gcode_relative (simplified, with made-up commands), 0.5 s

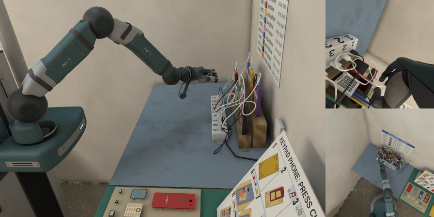R 667 449 167, 97 2 -25, -1 100 1, 8, tips 18 31 107, 18 64 108, 6 44 74. Base. Camera 611 -655 606, -17 87 -46, 99 13 -11

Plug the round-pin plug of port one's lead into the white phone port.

G91 G1 X-88.4 Y-92.3 Z19.5 A0.6 B18.1 C-6.5 S8.1
